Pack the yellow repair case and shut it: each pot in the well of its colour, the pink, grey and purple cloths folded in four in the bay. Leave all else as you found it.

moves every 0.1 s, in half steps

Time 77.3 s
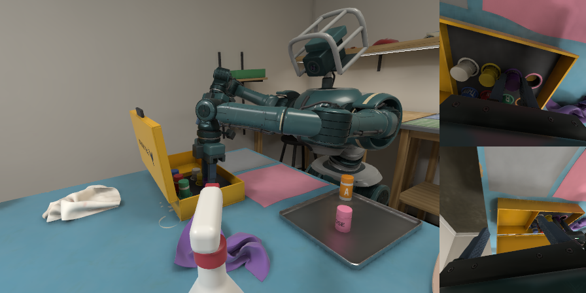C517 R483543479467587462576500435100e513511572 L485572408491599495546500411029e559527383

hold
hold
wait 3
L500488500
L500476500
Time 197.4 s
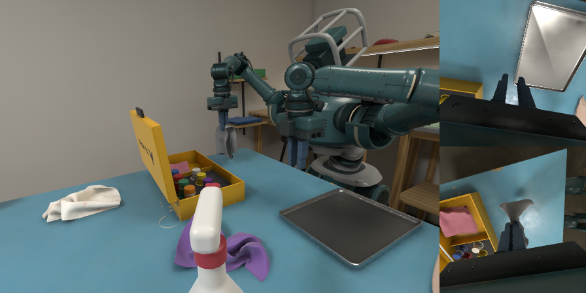C517 R499547473500600500589500546003e521483545 L544554388500600500541500409020e611511356

R502500501
hold
hold
hold
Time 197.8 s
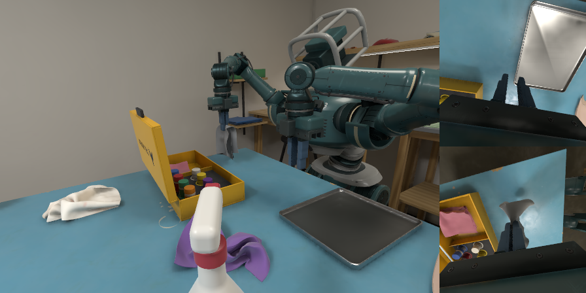C517 R500547474500600500589500546003e521483545 L544554388500600500541500409020e611511356

hold
hold
hold
hold
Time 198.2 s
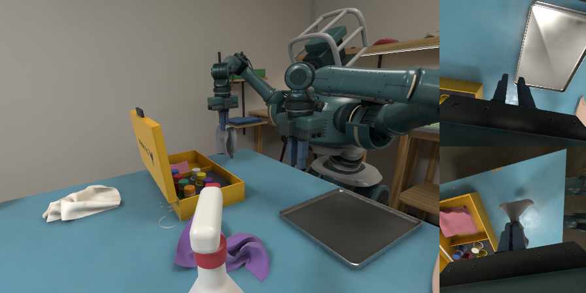C517 R500547474500600500589500546003e521483545 L544554388500600500541500409020e611511356

hold
R493500496
R486502491500500502500
R472504484
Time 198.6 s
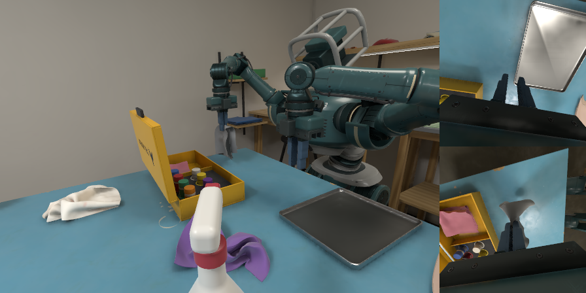C517 R499547473500600500589500546003e521483544 L544554388500600500541500409020e611511356

R460502479499500502500
R455504476497500505500
R453504476
R453504476499500504500
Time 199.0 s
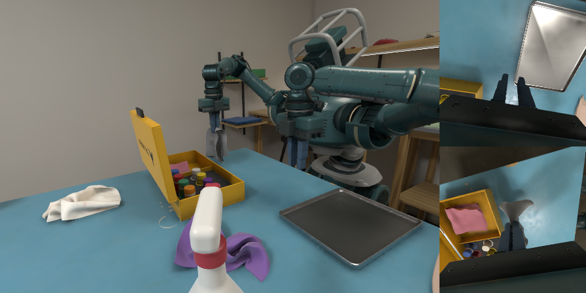C517 R489548468498600499589502546003e518485538 L544554388500600500541500409020e611511356

R455506476
R455508476497500505500
R455508476
R455508476497502505500e478528476
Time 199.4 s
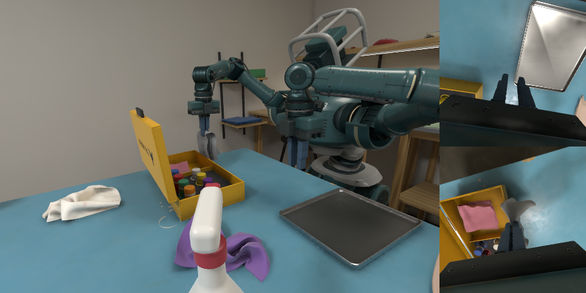C517 R479550463495600498589505546003e515489531 L544554388500600500541500409020e611511356

R455512476497502505500
R456514478497500505500
R456514478497500507500
R458516477496500507500
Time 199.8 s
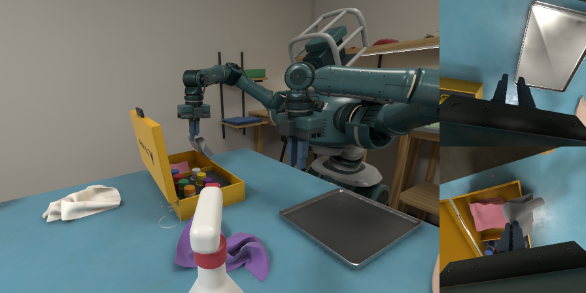C517 R470552458492600496589509545003e511494526 L544554388500600500541500409020e611511356

R458518477
R456518478497500507500
R457520475496500507500
R458522477496500507500
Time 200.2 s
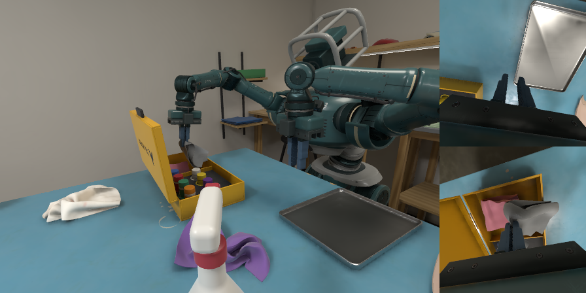C517 R460556453488599494588514545003e509499519 L544554388500600500541500409020e611511356

R458522479496500507500
R460526479497500507500
R464528480497500507500
R469534483497502505500
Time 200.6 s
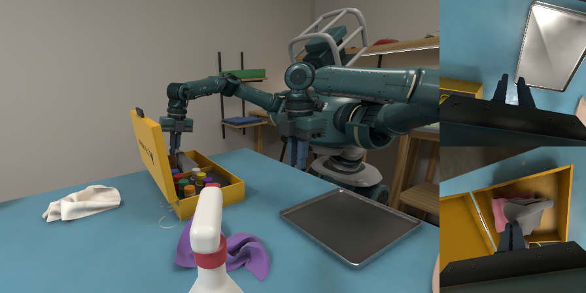C517 R453561449484598492587518545003e507506513 L544554388500600500541500409020e611511356

R474538487497500505500
R481538490
R488532494
R495524497
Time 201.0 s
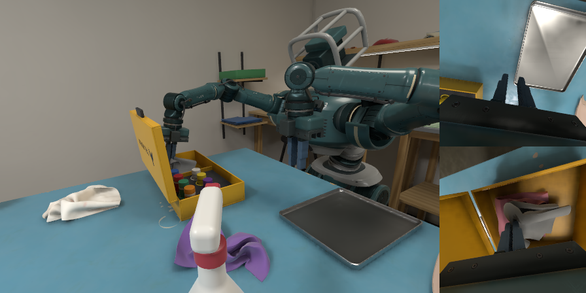C517 R448570447482598491587521545003e505511510 L544554388500600500541500409020e611511356

R498514499
hold
R500502500
hold
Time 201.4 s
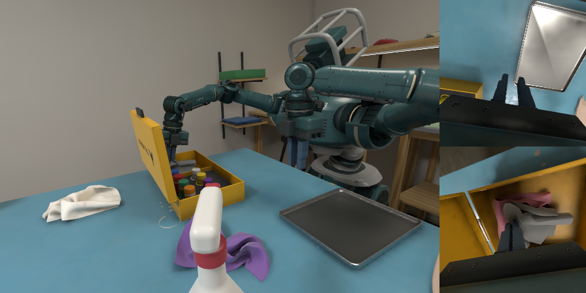C517 R447572447482598491587521545003e505512509 L544554388500600500541500409020e611511356

R500500500
hold
hold
R494500499
R490500500
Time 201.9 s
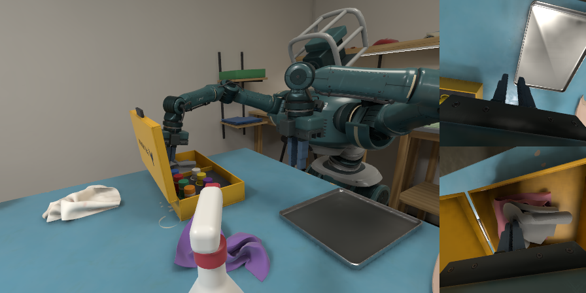C517 R447572447482598491587521545003e505512509 L544554388500600500541500409020e611511356

R485502499
R484502500
R485502499
R488502501500500500521
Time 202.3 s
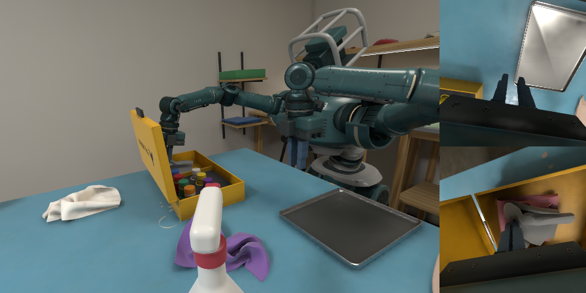C517 R444572447482598491587521545003e505515507 L544554388500600500541500409020e611511356

hold
R496500501
hold
hold
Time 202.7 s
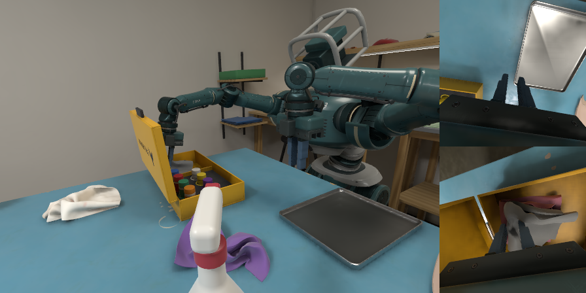C517 R443572447482598490587521545024e505516506 L544554388500600500541500409020e611511356

R500496500
R500490500
R500484500
R500480500
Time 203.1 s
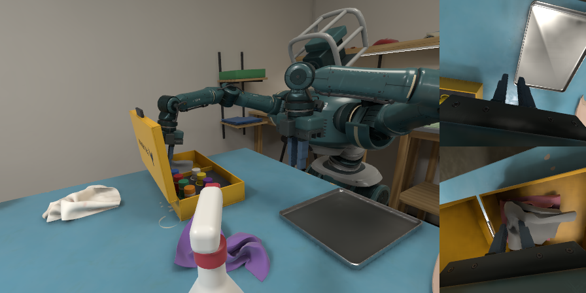C517 R443570447482598491587520545024e505515506 L544554388500600500541500409020e611511356

R502472500
R504464501
R510456506
R517454512501500498500
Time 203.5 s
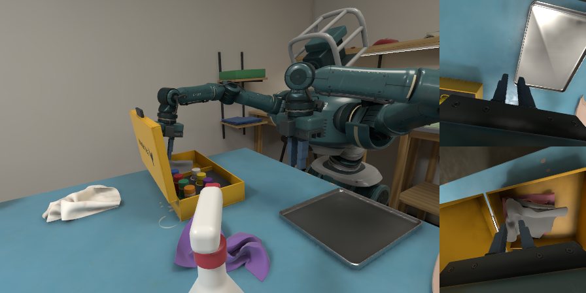C517 R444563447482598491587521545024e506512506 L544554388500600500541500409020e611511356

R537460524504500493500
R552472537506500488500
R560478544507502486500
R561480543507502486500
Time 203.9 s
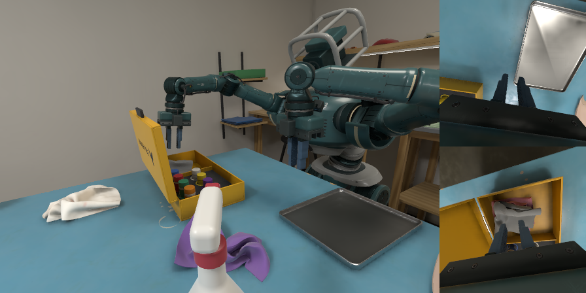C517 R454556454488599494588513545024e507504516 L544554388500600500541500409020e611511356

R561482539507500486500e509464545
R554484537507500488500
R544488531506500490500
R534490523504500491500
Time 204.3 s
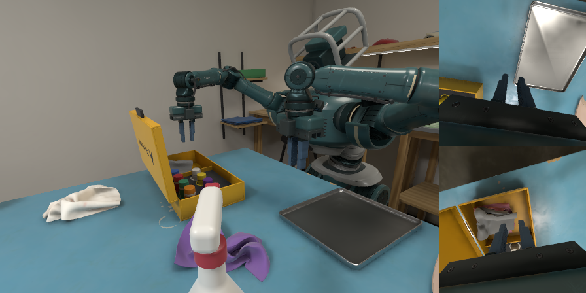C517 R465553462496600499589504545024e509497525 L544554388500600500541500409020e611511356

R524492517503500493500
R515496511
R508498506501500498500
hold
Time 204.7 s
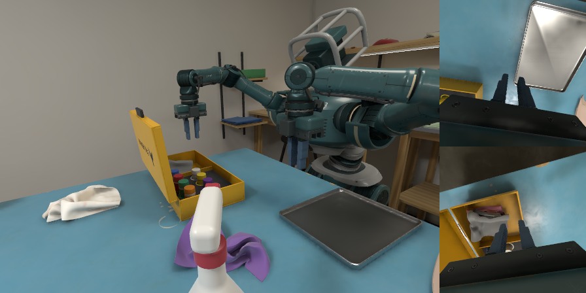C517 R469551464500600500589500545024e509496527 L544554388500600500541500409020e611511356

hold
hold
R504500499496500499536 L489502498500500500522
R508500500491500496500 L476502495
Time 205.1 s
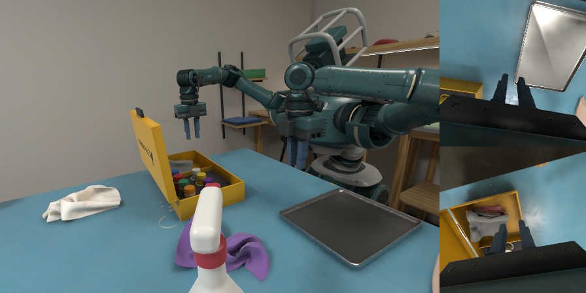C517 R469551464500600500589500545025e509496528 L543554388500600500541500409020e610511356

R515498503486500493500 L461504491499500502500
R521498503483500490500 L450504487497498505500
R527496502477502489500 L437506484497498507500
R530496503474502487500 L428506484497498507500
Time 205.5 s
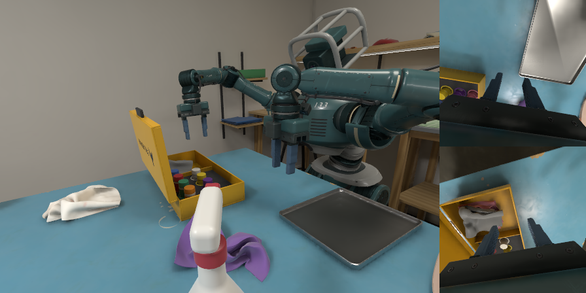C517 R473551464506599489589500545060e509497536 L534555386498600499542500409042e603511358

R531494503472502486500 L424506483496496507500e449490520
R531494503472502486500 L424506483
R531494503472502486500 L424506481496498507500
R531494503474500486500 L424508481496498507500
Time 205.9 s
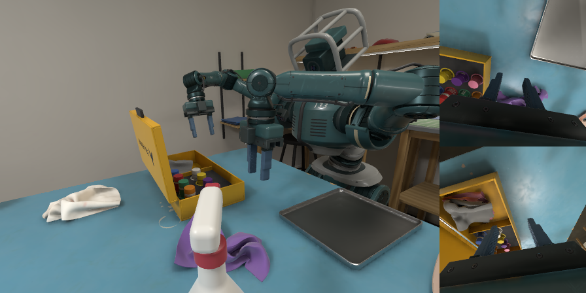C517 R480550465514594468590501543060e509501549 L518556383494600497543500410042e591510363

R532494505474500486500 L424508481497496507500
R530494505472502486500 L426508480497496507500
R532494505472502486500 L428512482497498507500
R532494505472502486500 L432518481497500505500
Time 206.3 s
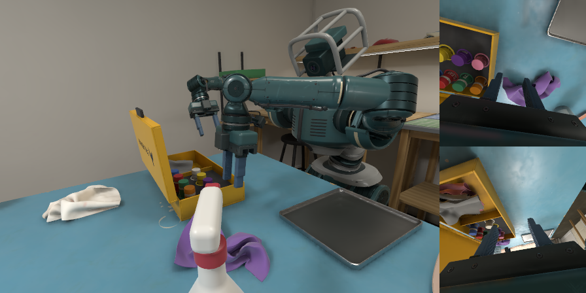C517 R487549466524582448591501542060e509507561 L500558379489599495545500411042e580512368

R530492503472500486500 L442524481
R530492505474500486500 L451526485
R528492504477502489500 L462522488
R524494505479502490500 L471518490
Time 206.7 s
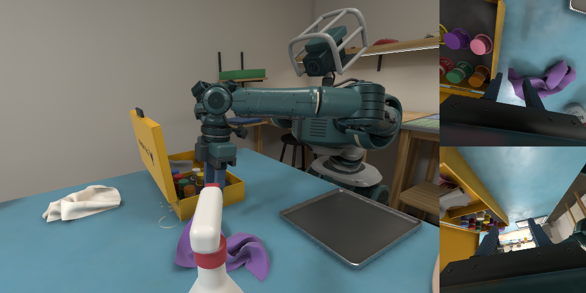C517 R494547467530568433591500541060e511514570 L489563375488599494545500411042e570516374

R519494504484500492500 L480512492
R515496503486500493500e509510521 L486510495
R511498502490500494500e505508513 L493504497
R507498503493500496500e502510508
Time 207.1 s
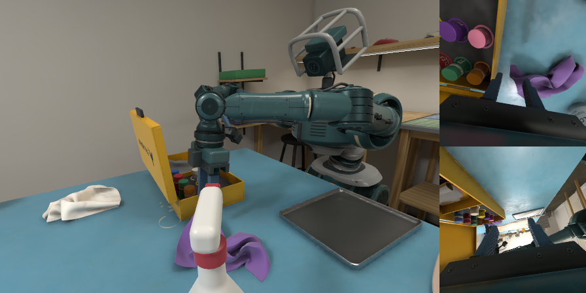C517 R497546467533559426591500541060e513517575 L485565374488599494545500411042e567517377

hold
R502500500
hold
hold
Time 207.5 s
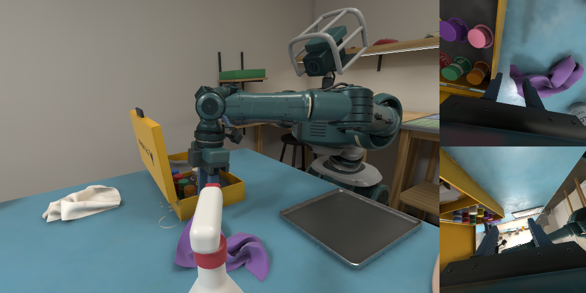C517 R498546467533557425591500541060e513518575 L485565374488599494545500411042e567517377

L502506500500500500470
L502516500501500498500
L502526500503500495500
L502530501503500493470
